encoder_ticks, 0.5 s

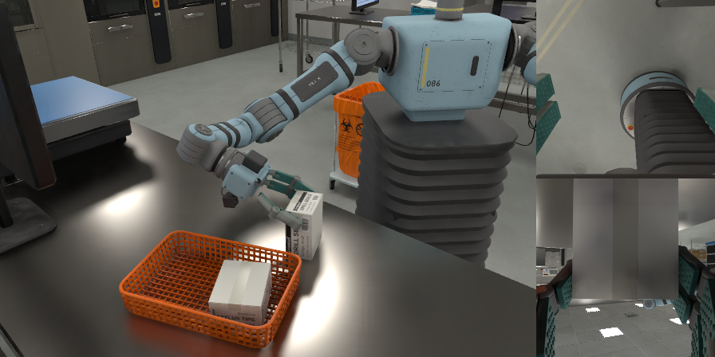R joints 36 55 56 -72 101 99, 438 -390 83, 33 82 -46, -93 37 0, 77. L joints 65 0 45 0 -110 0, 552 212 0, 0 0 -100, 0 -100 0, 120. Torso joints 306. Camera 1148 -455 529, -88 1 -47, 3 100 -3
2452,2676,2690,1224,3198,3174,77,2789,2048,2556,2048,799,2047,120,306

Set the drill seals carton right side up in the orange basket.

2467,2715,2762,1220,3209,3182,68,2788,2048,2560,2048,796,2047,120,306
